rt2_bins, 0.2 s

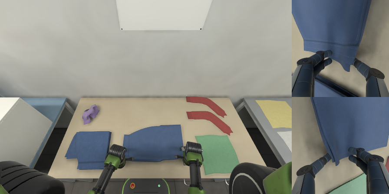R 321 -272 808, 40 0 -92, 92 0 40, 40, tips 0 -29 146, 12 28 146, -12 28 146. L 313 161 809, 43 0 -90, -90 0 -43, 40, tips 0 29 145, 12 -29 147, -12 -28 147. Base. Head 0 52. Camera 106 0 1761, 62 0 -78, 0 -100 0

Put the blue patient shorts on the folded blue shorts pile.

0 128 126 129 128 128 128 162 128 125 128 128 131 128 128 131 128 128 130 129 128 128 128 159 128 131 129 128 127 128 128 125 128 128 128 128 128 128
